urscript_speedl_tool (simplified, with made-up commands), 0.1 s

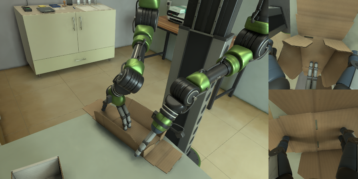R -36 579 629, -1 100 -1, 74 0 -67, 126, tips 0 -77 144, 12 78 144, -12 78 144. L 123 563 506, -13 97 20, -64 7 -76, 126, tips 0 103 127, 12 -101 129, -12 -100 130. Base. Camera 592, 5 56 83, 100 -9 0

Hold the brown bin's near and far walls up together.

right: speedl(in_tool([0.001, 0.002, -0.011, 0.00, 0.00, 0.00]), a=5)
right: rq_move(8)
right: set_thumb([0.000, -0.017, -0.009])
right: set_index([0.000, 0.008, -0.010])
right: set_middle([0.000, 0.008, -0.009])
left: speedl(in_tool([-0.004, 0.072, -0.002, 0.00, 0.00, 0.00]), a=5)
left: rq_move(0)
left: set_thumb([0.000, 0.000, 0.000])
left: set_index([0.000, 0.000, 0.000])
left: set_middle([0.000, 0.000, 0.000])
set_base([0.000, 0.000, 0.00])
